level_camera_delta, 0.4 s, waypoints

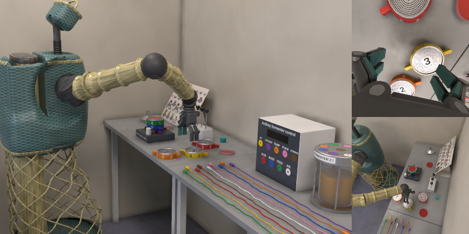R 78 696 2443, -1 100 1, 49 1 -87, 112. Base. Camera 780, 0 23 97, 100 -2 0

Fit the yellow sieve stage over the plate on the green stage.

R531521457499505499500 B500500500
